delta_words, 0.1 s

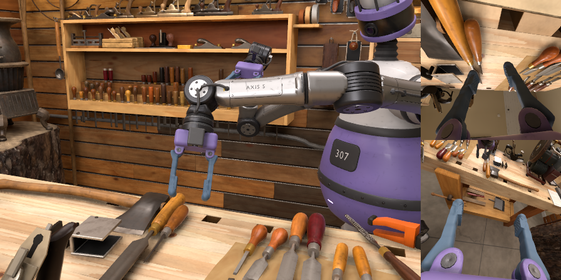R 86 147 1245, -40 51 -76, -91 -11 40, 100. L -43 292 755, -12 86 -50, 99 12 -2, 50. Camera 373, 0 24 97, 100 0 0

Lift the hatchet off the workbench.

R right 0 L left 17 near 10 tipnear 6 cw 7 tipleft 1
